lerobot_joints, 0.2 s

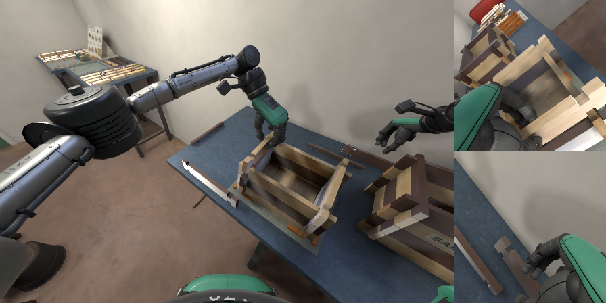R joints 116 86 -117 90 75 -54 30, 499 -539 138, -5 2 -100, 94 -34 -6, 27, tips 15 26 124, 23 68 126, 6 68 125, -10 40 65, -21 39 59. L joints 92 2 -82 56 121 -86 -77, 459 -115 193, -2 -2 -100, 65 76 -2, 9, tips 15 -36 124, 23 -59 125, 6 -59 125, -10 -40 61, -20 -38 55. Torso joints 295. Base. Head 0 41. Camera 116 0 503, 70 0 -71, 0 -100 0
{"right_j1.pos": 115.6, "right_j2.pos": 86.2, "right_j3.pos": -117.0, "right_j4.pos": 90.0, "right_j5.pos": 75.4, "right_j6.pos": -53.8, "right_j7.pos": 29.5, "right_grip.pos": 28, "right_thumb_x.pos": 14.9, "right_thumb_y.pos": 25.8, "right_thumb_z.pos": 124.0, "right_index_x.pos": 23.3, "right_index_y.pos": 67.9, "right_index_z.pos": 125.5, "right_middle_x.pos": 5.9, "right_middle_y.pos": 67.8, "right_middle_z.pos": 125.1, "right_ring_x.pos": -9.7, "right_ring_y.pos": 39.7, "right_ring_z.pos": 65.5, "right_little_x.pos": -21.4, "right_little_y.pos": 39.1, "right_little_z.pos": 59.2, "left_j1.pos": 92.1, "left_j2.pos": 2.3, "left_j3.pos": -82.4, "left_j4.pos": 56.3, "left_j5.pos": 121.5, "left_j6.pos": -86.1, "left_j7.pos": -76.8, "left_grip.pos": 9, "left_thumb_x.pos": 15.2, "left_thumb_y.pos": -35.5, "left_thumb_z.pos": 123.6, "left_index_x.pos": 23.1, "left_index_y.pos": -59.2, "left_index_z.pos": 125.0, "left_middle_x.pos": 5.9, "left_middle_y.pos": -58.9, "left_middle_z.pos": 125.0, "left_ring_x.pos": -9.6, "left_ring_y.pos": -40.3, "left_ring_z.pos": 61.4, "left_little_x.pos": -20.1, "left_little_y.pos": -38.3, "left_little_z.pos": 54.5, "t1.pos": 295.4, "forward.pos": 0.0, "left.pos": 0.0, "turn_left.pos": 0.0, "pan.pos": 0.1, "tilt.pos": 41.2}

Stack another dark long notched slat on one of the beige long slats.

{"right_j1.pos": 110.1, "right_j2.pos": 80.1, "right_j3.pos": -118.2, "right_j4.pos": 77.9, "right_j5.pos": 73.2, "right_j6.pos": -51.9, "right_j7.pos": 42.0, "right_grip.pos": 28, "right_thumb_x.pos": 15.0, "right_thumb_y.pos": 25.6, "right_thumb_z.pos": 124.1, "right_index_x.pos": 23.3, "right_index_y.pos": 67.6, "right_index_z.pos": 125.5, "right_middle_x.pos": 5.9, "right_middle_y.pos": 67.9, "right_middle_z.pos": 125.1, "right_ring_x.pos": -9.7, "right_ring_y.pos": 39.8, "right_ring_z.pos": 65.1, "right_little_x.pos": -21.1, "right_little_y.pos": 39.2, "right_little_z.pos": 59.2, "left_j1.pos": 92.2, "left_j2.pos": 2.3, "left_j3.pos": -82.4, "left_j4.pos": 56.3, "left_j5.pos": 121.5, "left_j6.pos": -86.2, "left_j7.pos": -76.8, "left_grip.pos": 0, "left_thumb_x.pos": 17.2, "left_thumb_y.pos": -56.2, "left_thumb_z.pos": 115.6, "left_index_x.pos": 21.4, "left_index_y.pos": -47.9, "left_index_z.pos": 120.9, "left_middle_x.pos": 5.4, "left_middle_y.pos": -48.1, "left_middle_z.pos": 119.9, "left_ring_x.pos": -9.8, "left_ring_y.pos": -40.5, "left_ring_z.pos": 61.7, "left_little_x.pos": -19.4, "left_little_y.pos": -38.2, "left_little_z.pos": 54.3, "t1.pos": 295.4, "forward.pos": 0.0, "left.pos": 0.1, "turn_left.pos": 0.0, "pan.pos": 0.0, "tilt.pos": 41.2}
